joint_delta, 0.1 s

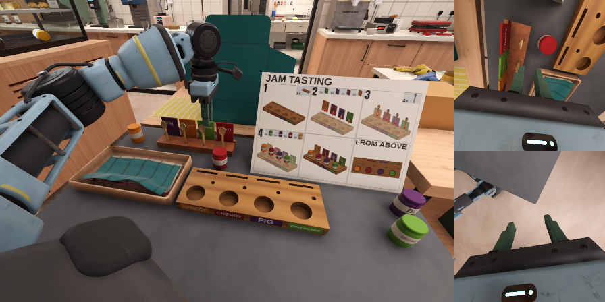R joints -7 104 65 133 113 -98 -9, 358 -330 165, 1 0 -100, 91 -41 1, 60. L joints 132 58 -82 81 92 -106 -37, 564 424 146, -1 0 -100, -87 -48 1, 21. Torso joints 285. Base. Head 40 38. Camera 217 56 418, 60 51 -62, 64 -77 0

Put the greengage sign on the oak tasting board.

L495477498416475508435500
